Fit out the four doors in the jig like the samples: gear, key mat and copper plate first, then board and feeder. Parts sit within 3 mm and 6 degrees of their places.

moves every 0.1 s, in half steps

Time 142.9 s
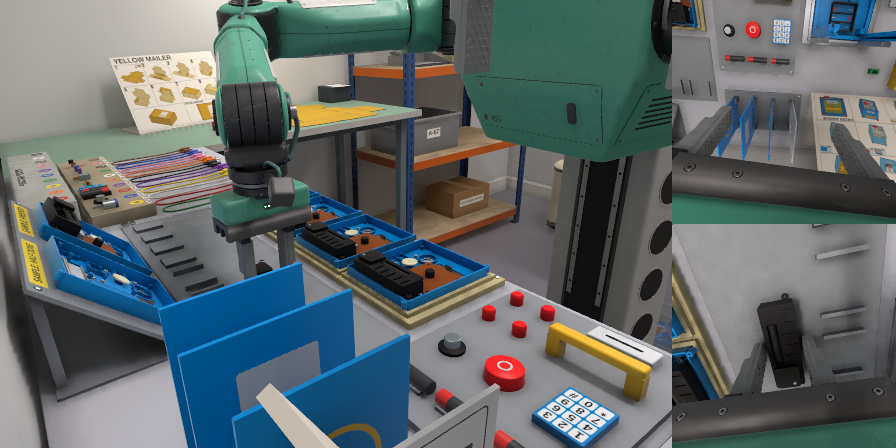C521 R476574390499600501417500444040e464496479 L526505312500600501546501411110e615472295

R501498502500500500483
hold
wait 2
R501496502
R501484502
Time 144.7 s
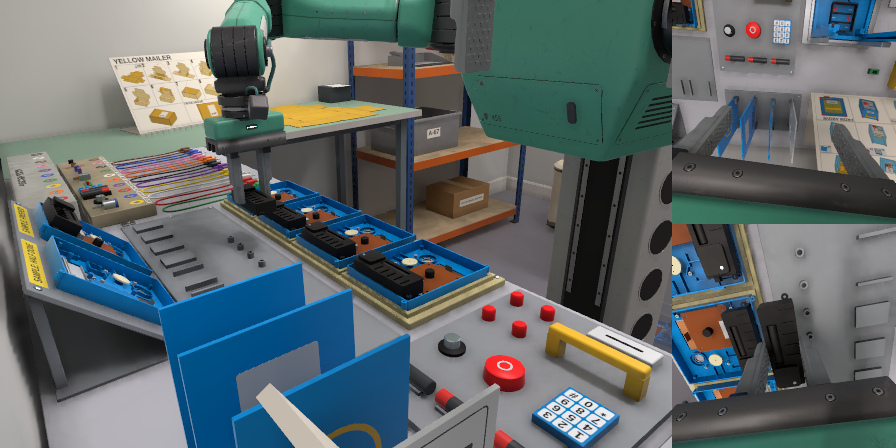C521 R465559437500600501417500444033e464486528 L526504312500600501546501411110e615472295

R474498610e533506601
R474500610e539508599
R476504609500498500500e544508591
R479514592
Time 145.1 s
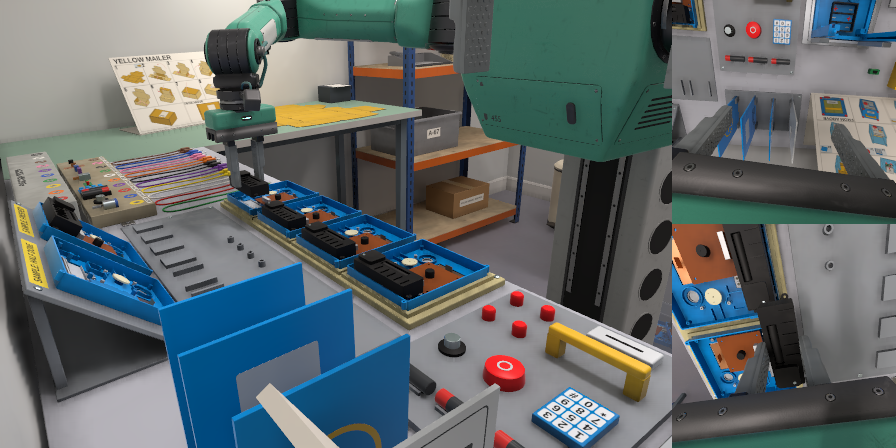C521 R459560461500600501417501444033e473488551 L526504312500600501546501411110e615472295

R486524571
R492532542
R497530517
R499516506
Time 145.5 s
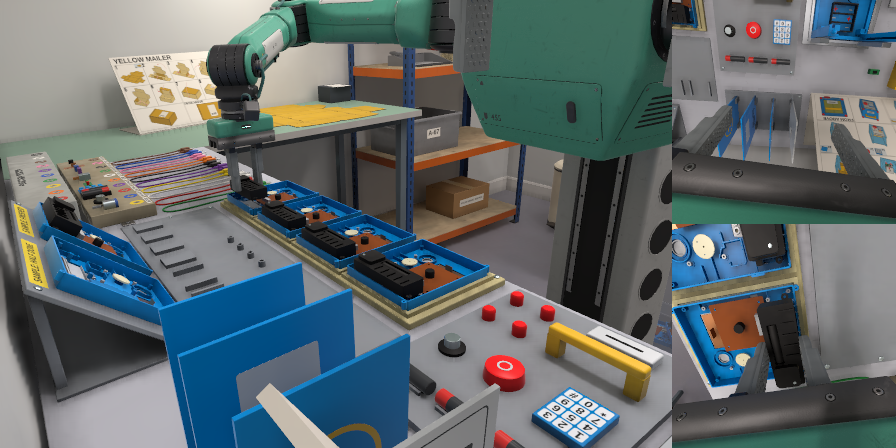C521 R457566471500600501417501444033e478491559 L526504312500600501546501411110e615472295

hold
hold
R503498501
hold
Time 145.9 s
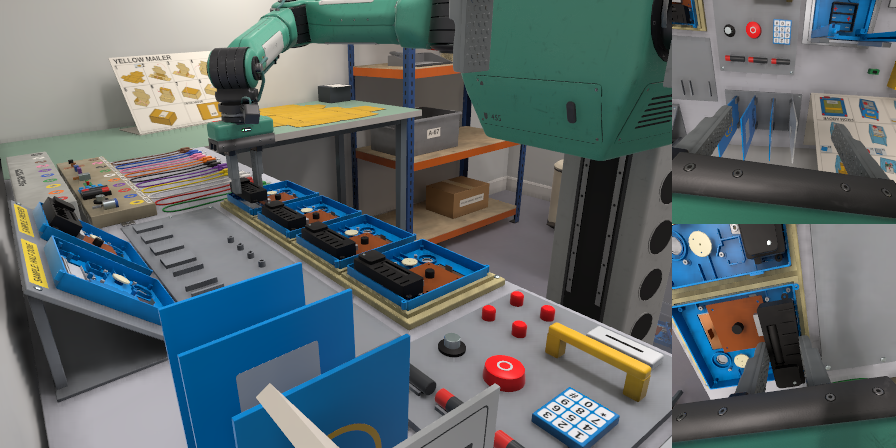C521 R457567471500600501417501444033e478491559 L526504312500600501546501411110e615472295

hold
R502498499
hold
R502500499
hold
